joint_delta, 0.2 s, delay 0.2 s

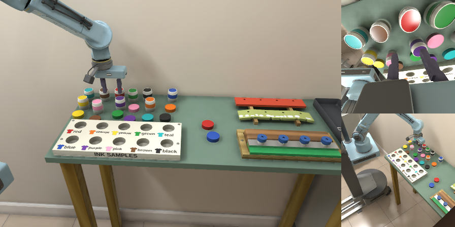R joints 36 33 -2 96 -15 60 -65, 479 -321 73, 0 0 -100, 18 -98 0, 43. Torso joints 455. Base. Camera -274 -748 535, 80 20 -56, 24 -97 0

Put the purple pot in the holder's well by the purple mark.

R525515499474497513470500
